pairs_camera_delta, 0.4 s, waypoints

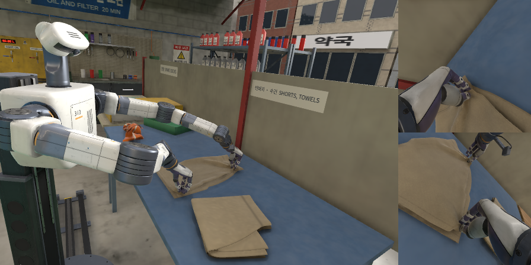R -79 249 1010, -6 96 26, 87 -8 49, 0, tips 13 38 125, 21 51 126, 2 49 126, -13 47 122, -27 49 110. L 192 188 1274, -12 90 41, -94 3 -34, 0, tips 15 -38 125, 22 -52 126, 6 -52 127, -13 -47 121, -27 -49 110. Base. Camera 580, 8 -95 -30

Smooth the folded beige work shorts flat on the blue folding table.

R: position x=-4 y=-46 z=-5 rotation rx=+0.0 ry=+0.0 rz=-0.1 grip=+1 thumb thumb_x=+7 thumb_y=+40 thumb_z=-22 index index_x=-4 index_y=-24 index_z=-12 middle middle_x=+2 middle_y=-12 middle_z=-7 ring ring_x=+0 ring_y=+0 ring_z=+0 little little_x=+0 little_y=+0 little_z=+0 | L: position x=+1 y=-37 z=-2 rotation rx=-3.6 ry=+0.1 rz=-1.2 thumb thumb_x=+5 thumb_y=-39 thumb_z=-21 index index_x=-4 index_y=+22 index_z=-11 middle middle_x=-1 middle_y=+14 middle_z=-8 ring ring_x=+0 ring_y=-1 ring_z=+0 little little_x=+0 little_y=+0 little_z=+0 | base forward=+0 left=+0 turn_left=+0.0
